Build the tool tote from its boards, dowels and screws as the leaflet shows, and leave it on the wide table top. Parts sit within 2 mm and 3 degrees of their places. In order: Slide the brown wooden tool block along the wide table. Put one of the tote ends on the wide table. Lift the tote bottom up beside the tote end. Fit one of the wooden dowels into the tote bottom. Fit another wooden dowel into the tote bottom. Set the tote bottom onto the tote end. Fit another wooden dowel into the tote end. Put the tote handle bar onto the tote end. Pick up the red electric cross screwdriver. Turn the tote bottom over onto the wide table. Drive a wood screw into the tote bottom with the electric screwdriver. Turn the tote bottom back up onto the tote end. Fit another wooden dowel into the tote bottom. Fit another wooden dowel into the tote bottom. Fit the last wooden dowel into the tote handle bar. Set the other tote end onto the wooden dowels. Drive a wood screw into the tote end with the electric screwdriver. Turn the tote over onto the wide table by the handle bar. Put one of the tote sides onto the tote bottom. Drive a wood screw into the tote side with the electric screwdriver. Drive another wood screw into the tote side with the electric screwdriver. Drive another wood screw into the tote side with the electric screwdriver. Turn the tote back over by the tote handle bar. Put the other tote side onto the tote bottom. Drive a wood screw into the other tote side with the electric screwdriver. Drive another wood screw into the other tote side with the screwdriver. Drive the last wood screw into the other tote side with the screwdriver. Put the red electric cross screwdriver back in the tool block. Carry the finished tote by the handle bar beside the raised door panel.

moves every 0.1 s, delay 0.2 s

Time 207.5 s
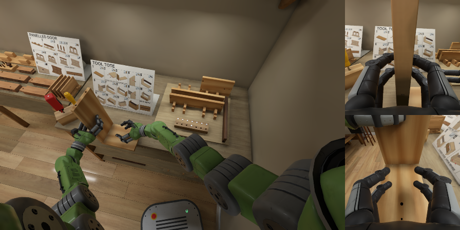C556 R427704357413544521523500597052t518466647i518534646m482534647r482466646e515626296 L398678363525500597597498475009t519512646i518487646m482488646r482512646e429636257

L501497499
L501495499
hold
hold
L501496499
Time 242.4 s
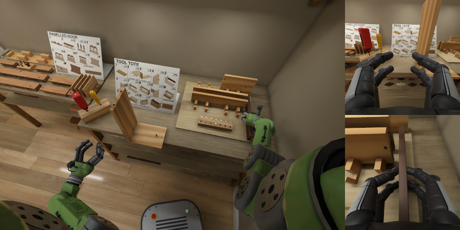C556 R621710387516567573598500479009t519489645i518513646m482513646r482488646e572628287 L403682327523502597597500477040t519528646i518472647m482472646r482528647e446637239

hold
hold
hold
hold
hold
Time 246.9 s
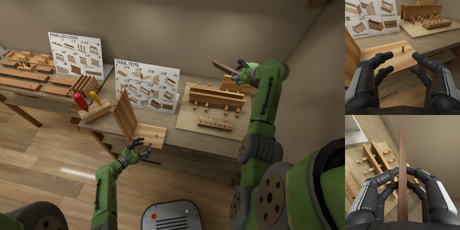C556 R581639406486568572558447562009t519488645i518513646m482513646r482488646e562613290 L462708339556538573580500439040t519528646i518472647m482472646r482528647e449638235

R462475503503475486500
R463476502503476486500
R463481499504476486500
R462483497506475487500
R463486494507476488500
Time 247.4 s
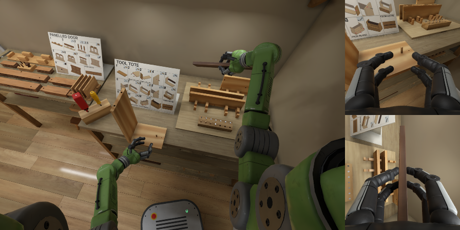C556 R561627408473570566511434574009t519488645i518513646m482513646r482488646e559609295 L463708339556538573579500439040t519528646i518472647m482472646r482528647e449638235

R463488492507476488500
R463491490507476488500
R463491490507475488500
R464492490507475488500
R465493490508476488500
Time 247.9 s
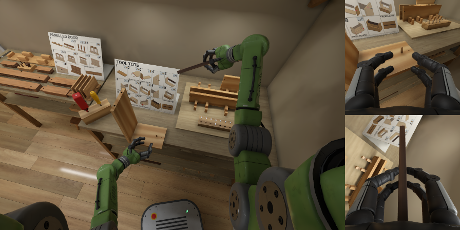C556 R541622405461570560464428559009t519488645i518513646m482513646r482488646e554608297 L463708339556538573579500439040t519528646i518472647m482472646r482528647e449638235

R466496488508476488500
R466499486508476489500
R467502483510475490500
R469505481511475491500
R471507480510476491500
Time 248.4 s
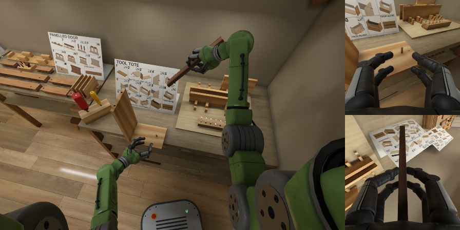C556 R522620399452571551429434524009t519488645i518513646m482513646r482488646e549608297 L463708339556538573579500439040t519528646i518472647m482472646r482528647e449638235

R470507480510476491500i500453464m500452463r500546461
R470509479510476491500
R469511478511476491500
R471515476511475491500
R474519475511475491500
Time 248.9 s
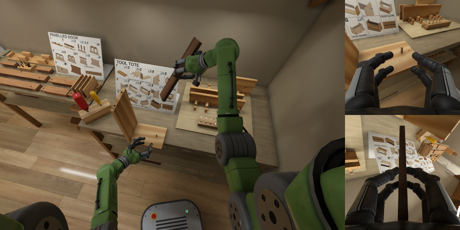C556 R506625388443571541418448477009t519488645i518513646m482513646r482488646e545613294 L463708339556538573579500439040t519528646i518472647m482472646r482528647e449638235

R478525474511476493500
R482531473512476494500
R484537472513476495500
R483540470513476495500
R483541469513476495500
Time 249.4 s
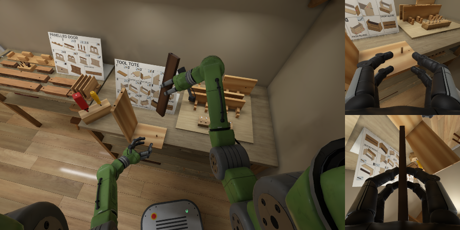C556 R493638375438572530432469433009t519489645i518513646m482513646r482488646e542620286 L463708339557538573579500439040t519528646i518472647m482472646r482528647e449638235

R483541469513476494500
R483542469512476494500
R484541470512477495500
R489534479509484497500
R495526489504491498500
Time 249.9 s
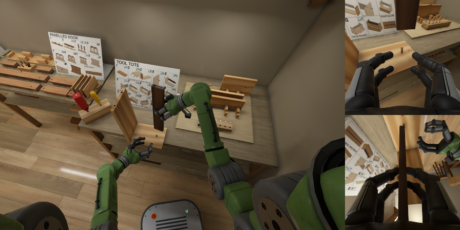C556 R484661359435574518466494406009t519489645i518513646m482513646r482488646e541631275 L463708339557538573579500439040t519528646i518472647m482472646r482528647e449638235

R499512496
hold
hold
hold
hold
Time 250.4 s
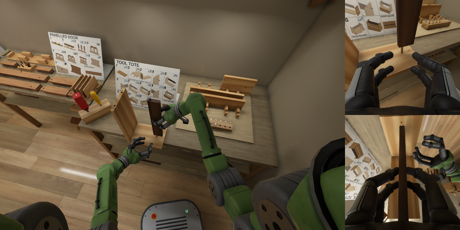C556 R481670355435574515478500402009t519489645i518513646m482513646r482488646e541634271 L463708339557538573579500439040t519528646i518472647m482472646r482528647e449638235

hold
hold
R501500499
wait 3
R502502499501499500500 L499499499
R503505500501498500500
R502506500
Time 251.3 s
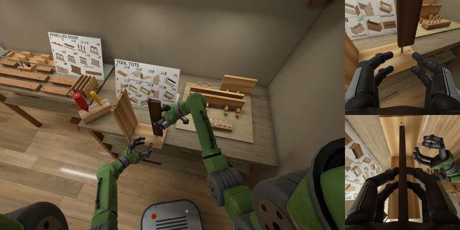C556 R482671355435574515478500402009t519489645i518513646m482513646r482488646e541635271 L463708339557538573579500439040t519528646i518472647m482472646r482528647e449638235

R501504500 L501500500
R500503499
R500504498
hold
hold
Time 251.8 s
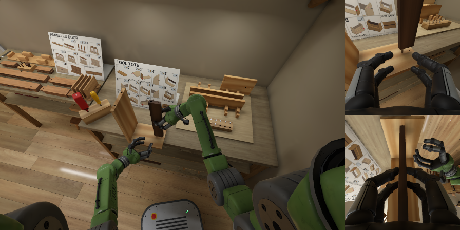C556 R482673355434574514480501402009t519489645i518513646m482513646r482488646e541635272 L463708339557538573579500439040t519528646i518472647m482472646r482528647e449638235

R500502499
hold
L500499499
hold
R500503499
R500508499
R501513499
R501517498t499532480r500547460
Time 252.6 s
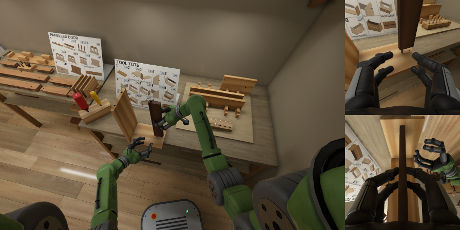C556 R482674356434574514480501402009t519489645i518513646m482513646r482488646e541635272 L462708339557538573579500439040t519528646i518472647m482472646r482528647e449638236

R500521498
R500523498500500499500
R501524498t501534478r500546464
R501523498
hold
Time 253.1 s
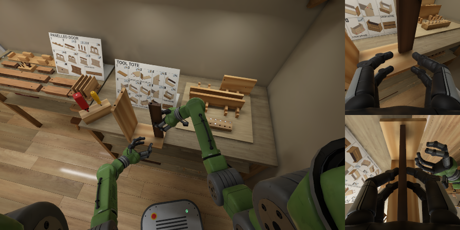C556 R482678357434573515479502402009t518489645i518513645m482513646r482488646e541636273 L462708340556538573579500439040t519528646i518472647m482472646r482528647e449639237

hold
hold
R501523498
R501526498
hold
hold
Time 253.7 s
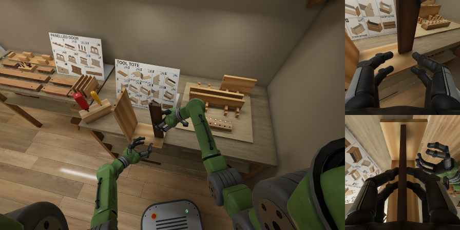C556 R482679357434573516479503402008t518489645i518513645m482513646r482488646e541637274 L462708340556538573579500439040t519528646i518472647m482472646r482528647e449639237

hold
hold
R501519498
R501513497
R501507498
R501502498
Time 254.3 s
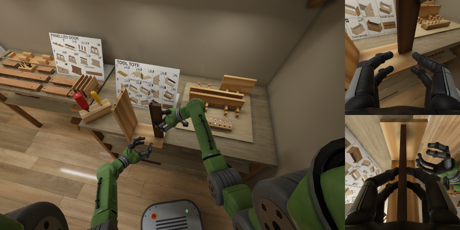C556 R482679358434573516479503402008t518489645i518513645m482513646r482488646e541637274 L462708341557538573579500439040t519528646i518472647m482472646r482528647e449639238

R501501498
hold
hold
hold
hold
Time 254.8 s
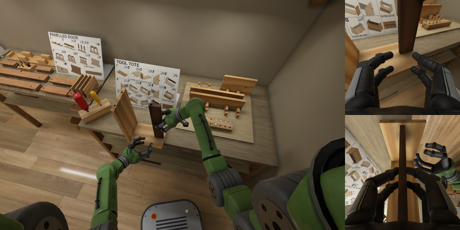C556 R482679355435574515480501402009t519488645i518513645m482513646r482488646e541636271 L463708339557538573579500439040t519528646i518472647m482472646r482528647e449638235

hold
R502503498499503500500
R502505497499505500500
R502505497499504500500
R502505498499502499500
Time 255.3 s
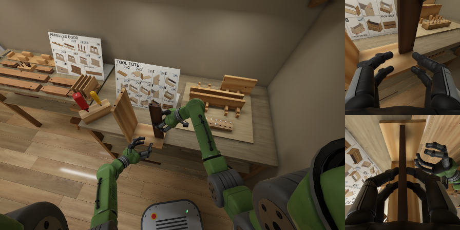C556 R482679355435574516477501403009t519488645i518513645m482513646r482488646e541636271 L463708339557538573579500439040t519528646i518472647m482472646r482528647e449638235

hold
hold
hold
R502506498499499500500
R502507498498498499500
R502508498
